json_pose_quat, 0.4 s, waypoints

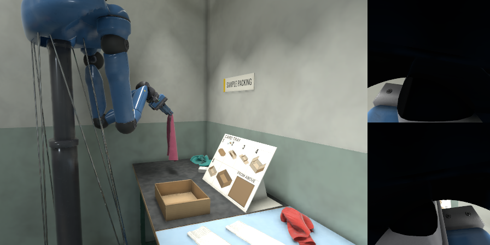R 470 -12 389, 69 -20 -69, 67 -19 72, 3. L 496 81 386, 69 -20 -69, -67 19 -72, 3. Base. Camera -211 -1197 462, 55 83 -10, 83 -55 -1
{"right": {"position": [0.470, -0.012, 0.389], "rotation": [0.313, 0.735, 0.553, 0.235], "gripper": 0.003}, "left": {"position": [0.496, 0.081, 0.386], "rotation": [0.237, -0.553, 0.736, -0.311], "gripper": 0.003}, "base": [0.000, 0.000, 0.000]}

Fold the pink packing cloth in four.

{"right": {"gripper": 0.004}, "left": {"position": [0.496, 0.082, 0.386]}, "base": [-0.007, -0.018, -0.045]}
